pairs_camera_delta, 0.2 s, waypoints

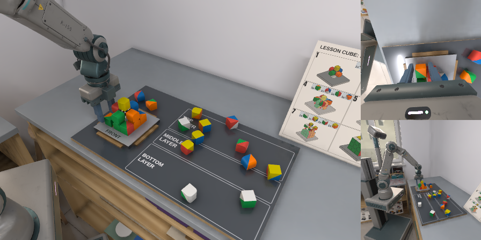R -233 -18 812, 0 76 65, 56 -54 63, 39. Camera 1351, 1 -76 -65

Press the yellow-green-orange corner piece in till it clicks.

position x=-3 y=-1 z=+0 rotation rx=+0.1 ry=+0.1 rz=+0.0
